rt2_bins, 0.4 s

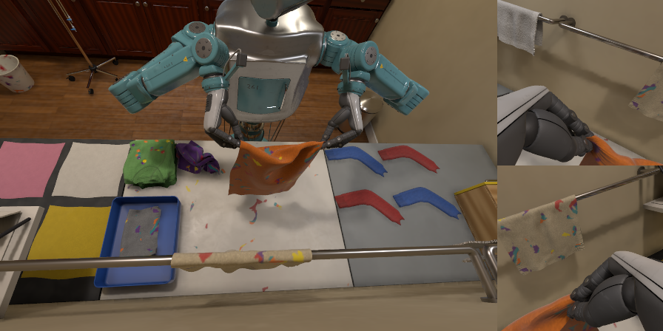R 502 -110 432, 42 66 -62, 76 -63 -17, 0, tips 14 43 124, 22 50 126, 4 45 124. L 500 111 433, 42 -66 -62, -75 -64 17, 0, tips 14 -44 124, 22 -49 125, 4 -43 123. Base. Camera 800 -139 905, -44 9 -89, 4 100 9

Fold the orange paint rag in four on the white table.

0 106 117 113 130 144 130 255 128 128 128 128 128 128 128 128 128 107 116 113 127 142 126 255 128 128 128 128 128 128 128 128 128 128 128 128
